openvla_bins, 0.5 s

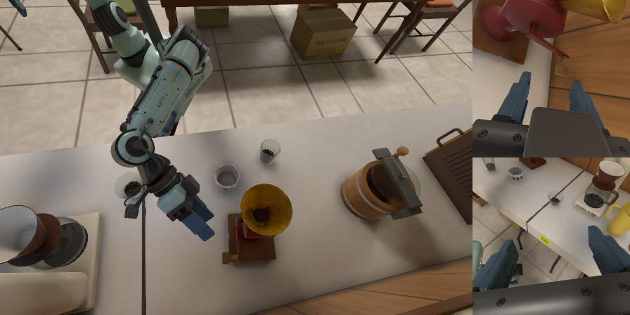R -595 -362 523, 54 81 24, -55 55 -63, 94. L -68 150 476, 58 74 34, 13 33 -94, 54. Camera 697, 8 -47 -88

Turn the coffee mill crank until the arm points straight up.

128 128 128 128 128 128 255 128 138 128 124 134 125 146
